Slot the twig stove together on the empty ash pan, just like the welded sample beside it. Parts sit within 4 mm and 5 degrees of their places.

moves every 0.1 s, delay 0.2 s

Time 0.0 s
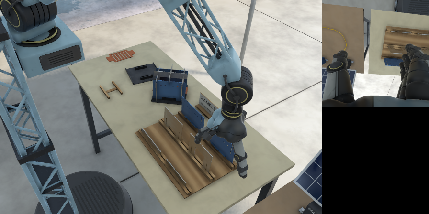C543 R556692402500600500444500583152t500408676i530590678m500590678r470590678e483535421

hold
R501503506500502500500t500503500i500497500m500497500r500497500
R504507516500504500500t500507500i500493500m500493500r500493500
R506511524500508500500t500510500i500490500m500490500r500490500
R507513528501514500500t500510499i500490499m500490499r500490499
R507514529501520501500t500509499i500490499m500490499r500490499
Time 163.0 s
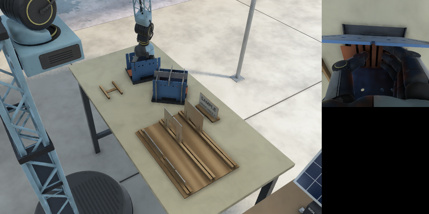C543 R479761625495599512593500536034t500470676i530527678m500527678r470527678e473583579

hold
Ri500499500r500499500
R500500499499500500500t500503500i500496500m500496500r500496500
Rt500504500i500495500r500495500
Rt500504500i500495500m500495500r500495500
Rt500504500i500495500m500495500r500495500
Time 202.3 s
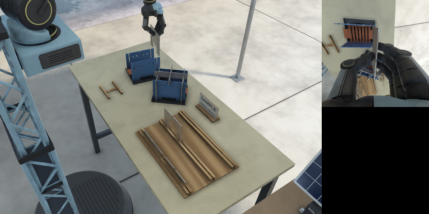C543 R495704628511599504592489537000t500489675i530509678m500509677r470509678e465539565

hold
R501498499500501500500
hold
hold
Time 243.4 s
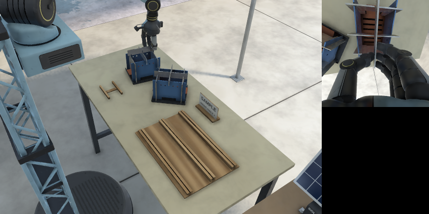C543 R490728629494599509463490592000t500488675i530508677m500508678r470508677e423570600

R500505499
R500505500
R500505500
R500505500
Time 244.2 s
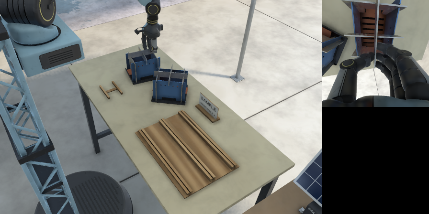C543 R490732630495599509463490592000t500488675i530508677m500508678r470508677e424574601

R499505499
R499505500
R500506500
R500505500
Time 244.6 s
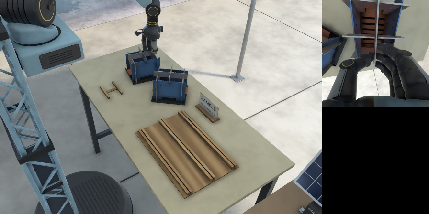C543 R490735629495599509463490592000t500488675i530508677m500508678r470508677e425576601

R500503499
Rt500522489i500490496m500486493
hold
R500500500
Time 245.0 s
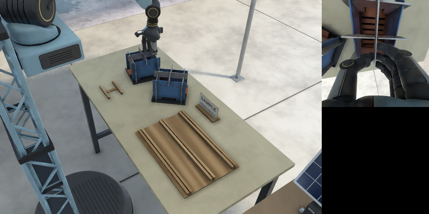C543 R490736629495599509463490592000t500488674i530508677m500508678r470508677e425577601

hold
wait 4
Rt500514494i500494497m500491496r500493497
R500499499t500502499i500499499m500498499r500499499
Rt500499500i500501500m500501500r500501500
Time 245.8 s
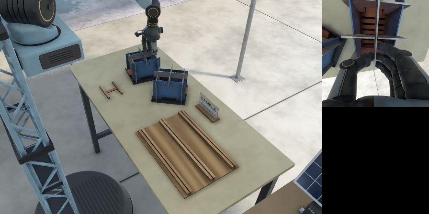C543 R490736629494599509463490592000t500488675i530508677m500508677r470508677e425577601

R500499500
Rt500499500i500501500m500501500r500501500
R500497500
R500490500t500496500i500504500m500504500r500504500
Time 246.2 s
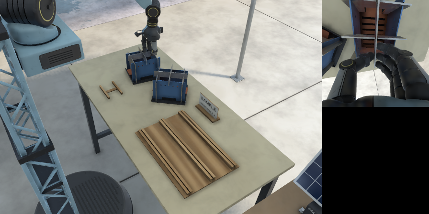C543 R490736629494599509463490592001t500486675i530510677m500510678r470510677e425577601

R500479499t500491500i500509500m500509500r500509500
R499464497t500487500i500512500m500513500r500512500
R497452494t500487500i500513500m500514500r500513500
R491447487t500488501i500512501m500512501r500513501
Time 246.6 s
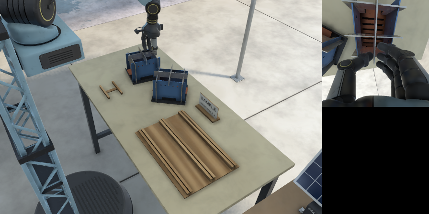C543 R490730629494599509463490592012t500481675i530516677m500516678r470516677e424573601

R485450479t500493501
R485461477m500504500
R487474481i500502500
R493488489t500499500
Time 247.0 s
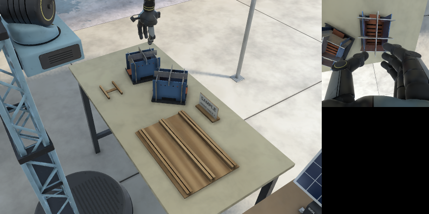C543 R486709623495599510463489592037t500468676i530529678m500529679r470529678e417555596

Rm500501500
hold
hold
hold
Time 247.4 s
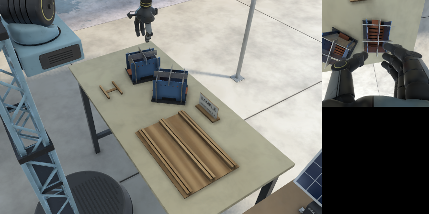C543 R483704619495599509463489592039t500467676i530530678m500530678r470530678e414547593

hold
hold
hold
hold
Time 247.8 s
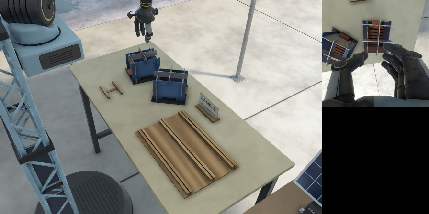C543 R483704619494599509463490592040t500467676i530530678m500530678r470530678e414548593

hold
hold
hold
hold
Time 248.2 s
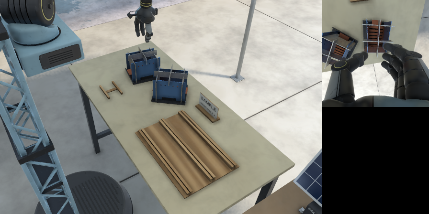C543 R483704619494599509463490592040t500467676i530530678m500530678r470530678e414548593

done
